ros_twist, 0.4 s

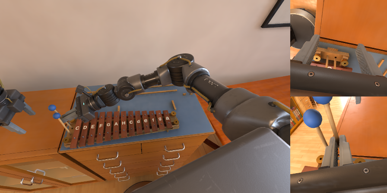R 498 176 1067, -3 97 -25, 100 3 0, 5. L 515 293 1097, 0 0 -100, 96 -27 0, 70. Base. Camera 122 -30 1522, 60 -25 -76, -39 -92 0

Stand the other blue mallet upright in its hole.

right_twist: {linear: {x: 0.001, y: 0.001, z: -0.024}, angular: {x: 0.02, y: -0.01, z: 0.00}}
right_gripper: {position: 0.000}
left_twist: {linear: {x: 0.000, y: 0.000, z: 0.000}, angular: {x: 0.00, y: 0.00, z: 0.00}}
left_gripper: {position: 0.070}
cmd_vel: {linear: {x: 0.000, y: 0.000}, angular: {z: 0.000}}
